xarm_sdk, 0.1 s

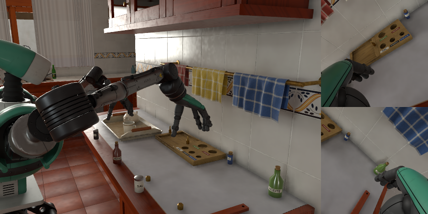R 496 -351 310, 1 0 -100, 100 0 1, 96, tips 15 -12 123, 21 106 124, 4 106 125, -13 107 122, -28 104 102. L 463 101 263, 1 0 -100, -100 0 -1, 96, tips 15 12 123, 21 -106 124, 4 -106 125, -13 -107 122, -28 -104 102. Base. Camera -47 -1001 591, 54 81 -23, 83 -56 -1
right.set_servo_cartesian([496.2, -351.1, 310.2, 179.4, 0.1, 90.0])
right.set_gripper_position(850)
right.move_thumb(14.9, -12.0, 123.1)
right.move_index(21.1, 105.6, 124.2)
right.move_middle(3.9, 106.3, 125.3)
right.move_ring(-12.6, 106.7, 121.6)
right.move_little(-28.2, 104.3, 102.2)
left.set_servo_cartesian([463.2, 101.3, 262.7, -179.5, -0.2, -90.0])
left.set_gripper_position(850)
left.move_thumb(15.1, 12.0, 123.1)
left.move_index(21.1, -105.7, 124.2)
left.move_middle(4.0, -106.2, 125.3)
left.move_ring(-12.5, -106.9, 121.6)
left.move_little(-28.1, -104.4, 102.2)
base.move(0.0, 0.0, 0.0)

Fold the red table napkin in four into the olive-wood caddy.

right.set_servo_cartesian([497.8, -351.4, 329.8, 179.5, 0.1, 90.0])
left.set_servo_cartesian([464.8, 101.0, 282.4, -179.6, -0.1, -90.0])
base.move(0.1, 0.0, 0.0)
